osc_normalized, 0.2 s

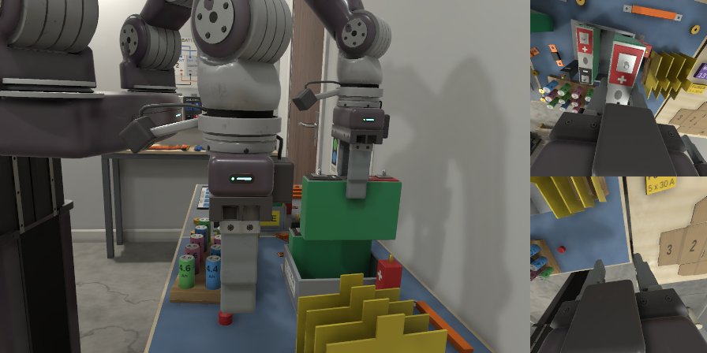R 321 -338 179, 0 0 -100, 16 -99 0, 54. L 467 -75 210, 0 0 -100, 16 -99 0, 39. Base. Camera 360 -661 349, -5 98 -21, 100 6 3

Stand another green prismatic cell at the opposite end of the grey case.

[0.000, 0.000, 0.000, 0.000, 0.000, 0.000, -0.14, -0.002, 0.005, -0.046, 0.005, -0.011, -0.014, 0.40, 0.000, 0.000, 0.000]
